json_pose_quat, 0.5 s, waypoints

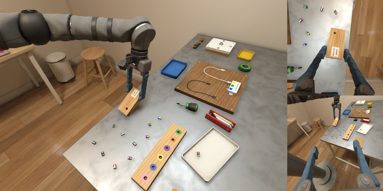R 350 -223 1057, 37 80 -48, 90 -43 -3, 124. L 634 284 872, -21 -9 -97, -43 91 0, 59. Camera 514 -181 1319, 23 68 -70, 93 -36 -5
{"right": {"position": [0.350, -0.223, 1.057], "rotation": [0.283, -0.731, -0.453, -0.425], "gripper": 0.124}, "left": {"position": [0.634, 0.284, 0.872], "rotation": [0.111, 0.216, -0.970, 0.024], "gripper": 0.059}}

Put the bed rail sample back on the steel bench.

{"left": {"position": [0.651, 0.292, 0.824], "rotation": [0.063, 0.218, -0.974, 0.013], "gripper": 0.049}}
